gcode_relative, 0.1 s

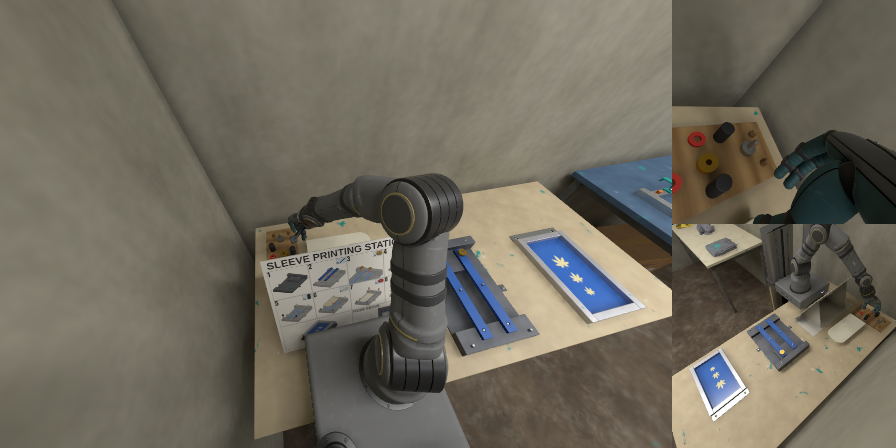R 497 161 125, 0 0 -100, 89 45 0, 36, tips 12 15 104, 18 63 105, 3 63 105. Base. Camera 15 142 736, 62 -14 -77, -22 -98 0

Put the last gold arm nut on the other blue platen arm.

G91 G1 X0.4 Y15.5 Z-9.6 A0.1 B0.0 C3.0 S36.1
